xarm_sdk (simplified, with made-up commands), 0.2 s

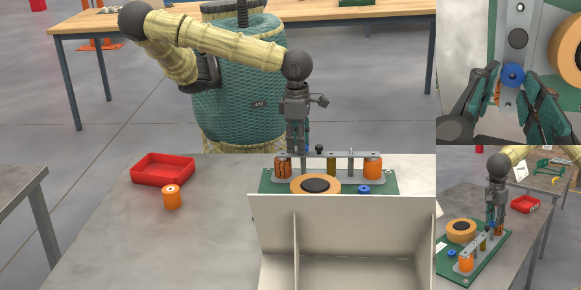R 716 -28 106, 0 -1 -100, 83 -55 1, 36. Camera 1928 -448 754, -89 14 -44, 20 97 -10
arm.set_servo_cartesian([715.7, -27.6, 105.9, 179.6, 0.5, 56.5])
arm.set_gripper_position(275)

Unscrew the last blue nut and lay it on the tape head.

arm.set_servo_cartesian([711.7, -22.1, 107.0, 179.6, 0.4, 29.1])
